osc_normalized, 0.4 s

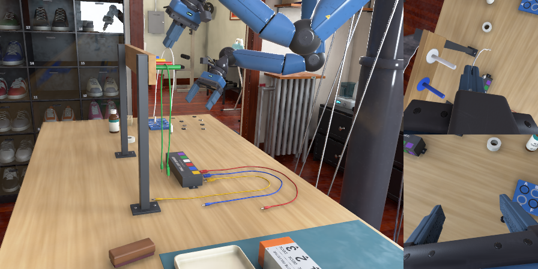R 466 -285 131, 61 26 -75, 50 -86 11, 94. L 628 -94 358, 43 -28 -86, -90 -22 -38, 1. Base. Camera 877 984 407, -31 -91 -29, -95 31 3

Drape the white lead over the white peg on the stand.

[0.000, 0.000, 0.000, 0.000, 0.000, 0.000, -1.00, 0.218, 0.003, -0.016, 0.000, 0.000, 0.000, 1.00, 0.000, 0.000, 0.000]
